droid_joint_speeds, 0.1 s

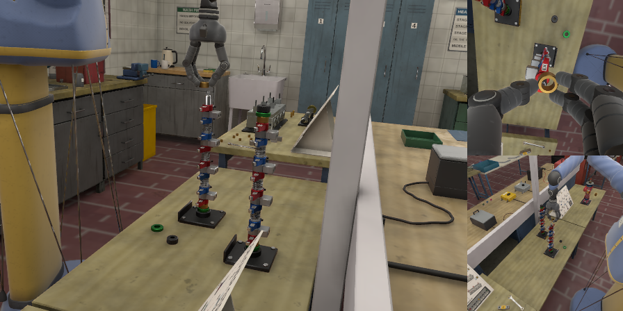R joints 110 57 -113 129 -79 4 -9, 581 -321 468, 0 0 -100, -98 19 0, 19, tips 0 -21 176, 15 24 178, -15 17 177. Torso joints 908. Base. Camera 649 -1614 602, 2 96 -28, 100 -1 6

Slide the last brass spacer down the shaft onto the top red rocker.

[0.15, -0.13, -0.26, -0.05, 0.20, 0.02, 0.03, 0.97, 0.000, 0.000, 0.000, 0.000, 0.000, 0.000, 0.000, 0.000, 0.000, -0.002, 0.000, 0.000, 0.00]
